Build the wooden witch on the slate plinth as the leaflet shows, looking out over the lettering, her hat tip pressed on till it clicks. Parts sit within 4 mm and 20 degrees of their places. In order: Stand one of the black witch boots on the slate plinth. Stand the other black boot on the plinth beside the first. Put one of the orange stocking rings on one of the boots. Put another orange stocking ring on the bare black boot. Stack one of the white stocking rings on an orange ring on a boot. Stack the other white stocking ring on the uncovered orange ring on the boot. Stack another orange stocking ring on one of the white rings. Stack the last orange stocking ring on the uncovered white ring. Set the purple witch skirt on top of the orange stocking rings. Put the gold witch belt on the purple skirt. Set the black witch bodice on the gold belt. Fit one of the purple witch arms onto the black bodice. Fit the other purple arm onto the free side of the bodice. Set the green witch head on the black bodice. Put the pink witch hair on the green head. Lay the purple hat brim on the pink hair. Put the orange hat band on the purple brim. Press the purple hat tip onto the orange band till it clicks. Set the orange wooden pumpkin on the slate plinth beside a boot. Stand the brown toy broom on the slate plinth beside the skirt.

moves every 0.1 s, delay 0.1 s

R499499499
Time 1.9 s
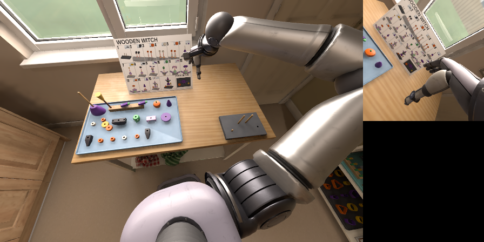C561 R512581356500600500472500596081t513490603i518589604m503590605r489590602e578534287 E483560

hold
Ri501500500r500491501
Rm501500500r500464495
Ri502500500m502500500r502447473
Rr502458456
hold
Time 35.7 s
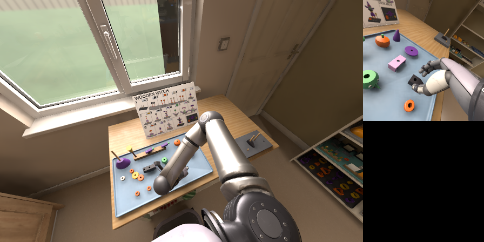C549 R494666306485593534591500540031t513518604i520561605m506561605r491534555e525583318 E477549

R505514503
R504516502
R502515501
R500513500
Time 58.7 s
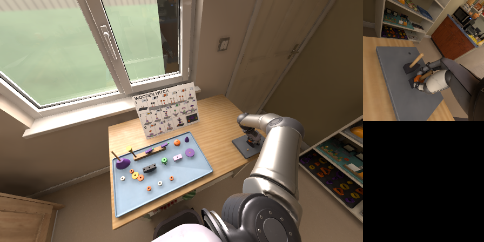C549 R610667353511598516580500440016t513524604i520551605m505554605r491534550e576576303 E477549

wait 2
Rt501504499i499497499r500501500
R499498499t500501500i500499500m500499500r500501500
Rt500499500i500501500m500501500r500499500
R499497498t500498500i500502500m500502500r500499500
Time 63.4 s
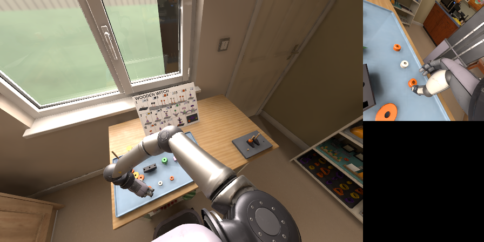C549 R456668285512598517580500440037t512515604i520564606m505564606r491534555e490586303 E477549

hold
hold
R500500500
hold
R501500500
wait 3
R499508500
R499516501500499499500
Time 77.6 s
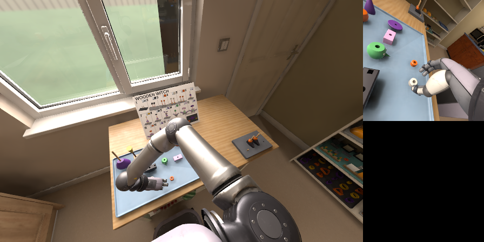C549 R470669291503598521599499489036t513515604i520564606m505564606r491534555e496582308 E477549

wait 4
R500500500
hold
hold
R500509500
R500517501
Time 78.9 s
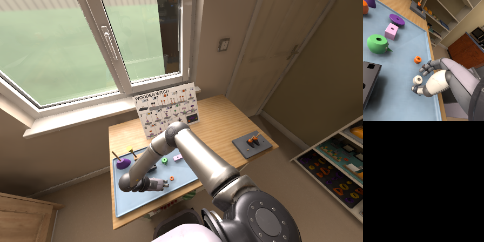C549 R470676292503598521599500489036t513515604i520564606m505564606r491534555e495587307 E477549

hold
hold
Rt500508500i500494500m500495500
Rt500510500m500490500
Rt500504500i500494500m500495500
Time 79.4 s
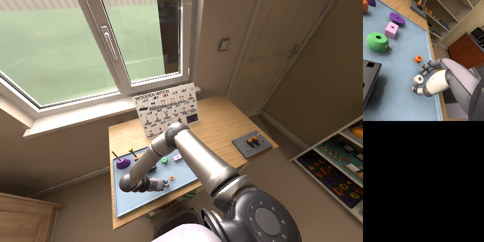C549 R470676292503598521599499489031t513519604i520561606m506563605r491534555e495587307 E477549

R499501500t500503500i500494500m500494500
Rt500503500m500494499
Rt500503500
hold
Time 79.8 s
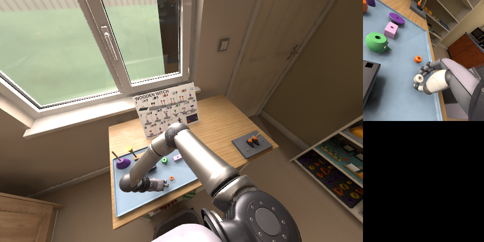C549 R470676292503598520599499489021t513524604i520555606m506559606r491534555e495587307 E477549

Ri499496499m499499499
Rt501506498i499494498m499498499r500500499
Rt501510497i499493498m499495498r500500497
R499494499
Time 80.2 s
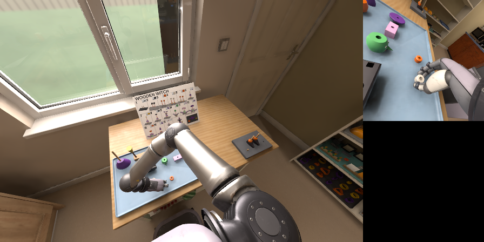C549 R470676292503598521599499489017t513525604i520553605m505557605r491534555e495587307 E477549

R500483499
R507471503t501509498r500500498e514483511
R520465508500502500500t501507498m500498500r500500498e525475517
R535466515500504500500t501505499i499496499r500500498
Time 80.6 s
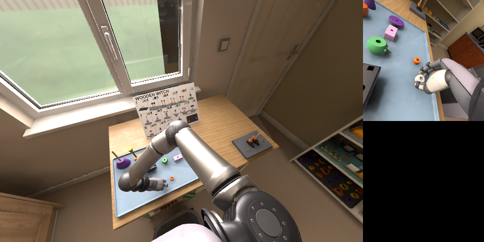C549 R471670292503598521599500489016t512526604i520553605m505555604r491534551e499582310 E477549

R549472520500506500500r500500498
R557478524500506500500t501506498i499495498r500501498
R560483525500507500500t501508497i499494498m500497499r500501498
R561485525500507499500t501506499i499496499m500499500r500501498
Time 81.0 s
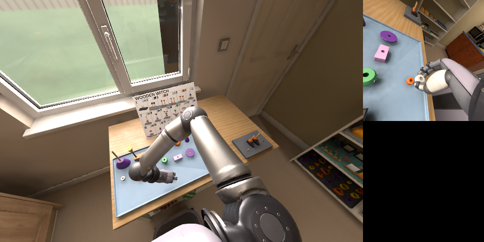C549 R487661299503598520598500483016t512525604i520552605m505555605r491535549e516572317 E477549

R562487525500507499500
R561487525500506499500m500498499r500501499
R562488526500507499500t501507498i499495499
R561488526500507499500e566485491
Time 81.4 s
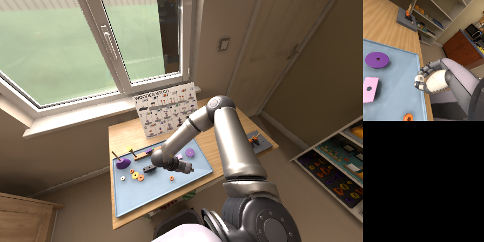C549 R508656308505598520597500475016t512526604i520553605m505555605r491536547e537564318 E477549

R561488526500507500500t500504499i500496499m500499500
R561489525500506500500t500505499
R562489525501506499500t501504499r500500501
R562489525501507499500t501505499i499496499
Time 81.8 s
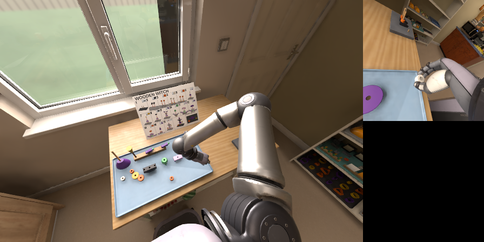C549 R529653317506598519595500467016t512525604i520552605m505556605r491536547e559561311 E477549

R562489525501507499500t501507498i499495499m500497499
R562490525500507499500
R562491524500507499500e549511464
R562491525500507499500
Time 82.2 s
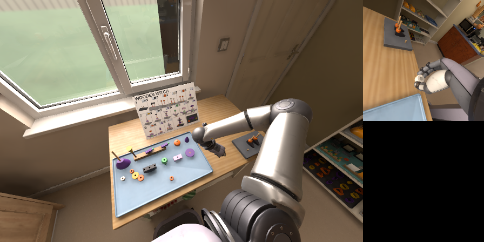C549 R550649326508598519592500460016t512526604i520552606m505555605r491536548e577561300 E477549

R562491525500507499500t501505499m500498500
R562492526501506499500r500499501
R562492526501506499500i499496499
R562493526501507499500t501504499m500499499
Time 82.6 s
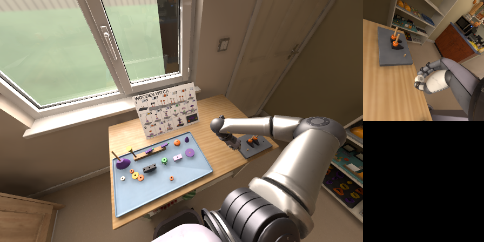C549 R571647335510598518588500453016t512525604i520552606m505555605r491536548e589568289 E477549

R563493526500507499500t501503499i499497499r500500501
R562493526500507499500t501502500r500500502
R562494526500507499500t501504499r500499502
R558496525501506499500t502507499i500496499
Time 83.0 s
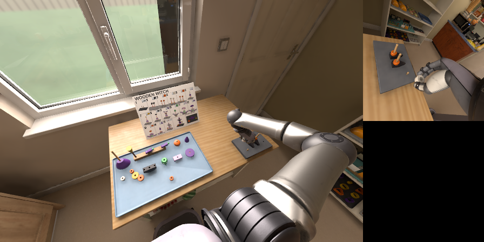C549 R592645343511598517584500446017t512524604i520552605m505555604r491535550e591572285 E477549

R550500522501505499500r500500499
R537505517501504499500
R522511511t501505499i499496499
R510512506t501503499
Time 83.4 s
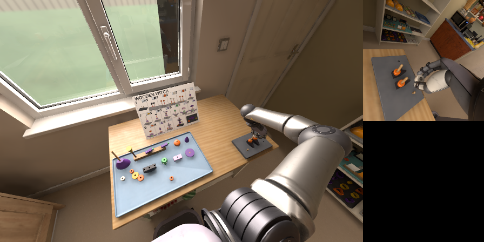C549 R608646350512598516581500441016t512525605i521552606m505555605r491535550e587568291 E477549

Ri499497499r500500501
Rt501502499m500500501r500500502
Ri499498499
Rt501505499i499497499m500499500
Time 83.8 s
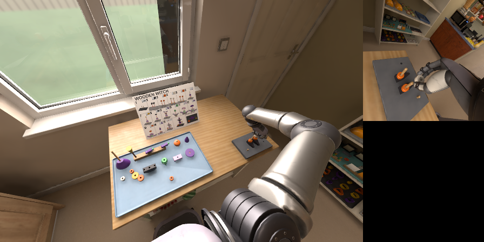C549 R610649351513598517581500441017t512524604i520552606m505555605r491535551e586568293 E477549

Rt501506499m500498499
Rt501508499i500496499m500497499r500500499
Rt501507498m500498499r500500498
hold
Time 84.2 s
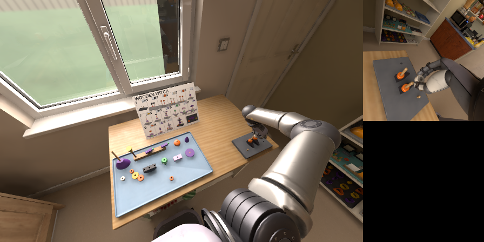C549 R610649351513598517581500441016t513525605i520552605m505555605r491535551e586568293 E477549

Rt500503499i499497499m500499500
hold
R499499499r500500501
Rt501504499
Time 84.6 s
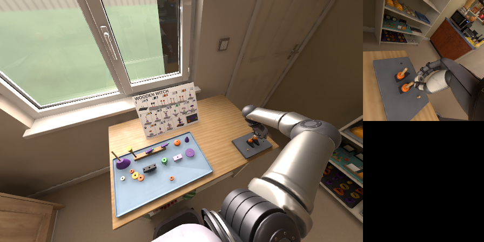C549 R610649351513598517581500441017t512525604i520552605m505555605r491535550e586568293 E477549

hold
hold
hold
hold
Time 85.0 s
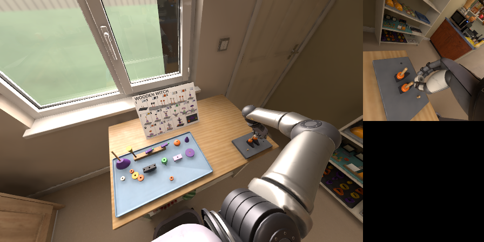C549 R610649351513598517581500441017t512525604i520552605m505555605r491535551e586568293 E477549

R499498499
hold
hold
R499499499
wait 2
R500500503498500501500
R499502507495500501500
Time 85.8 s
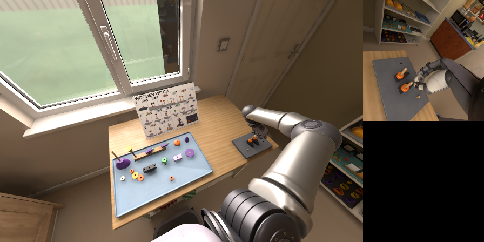C549 R610649351513598517581500441017t512525604i520552605m505555605r491535551e585568293 E477549

R498505509495500501500
R497507507496500501500
R498508504
R499509501
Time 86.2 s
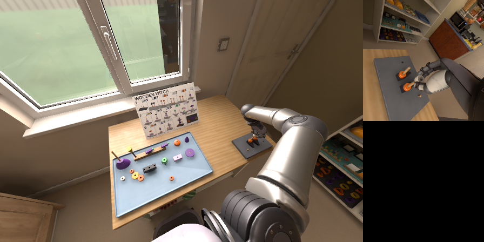C549 R610651353511599511580498441017t512525604i520552605m505555605r491535551e580569298 E477549

R499514499
R499519499
R499523499
R499524499
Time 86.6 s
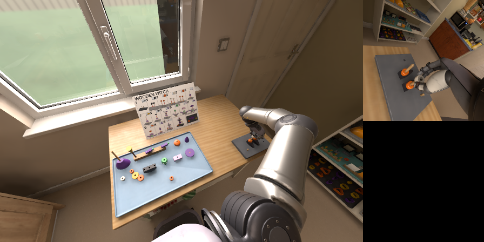C549 R609656354511599511580498441017t512525604i520552605m505555605r491535551e578571301 E477549

R499520499
R499514499
R499508499
hold
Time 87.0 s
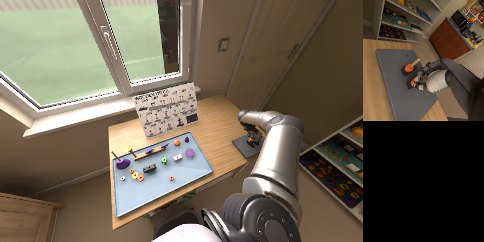C549 R609663354511599511580498441017t512525604i520552605m505555605r491535551e575575303 E477549

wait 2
Rt501505499
hold
Rt501502500i500498500
R499498499t500499500i500499500m500499500
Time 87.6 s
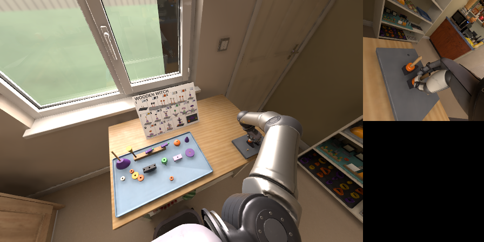C549 R609664354511599511580498441017t512525604i520552605m505555605r491535551e575575304 E477549

R499497499t500498500i500501500m500502500
Rt500497500i500503500m500503500
R498496498t500496500i500504500m500505500
R497493496t500492500i500510500m500508500r500500501
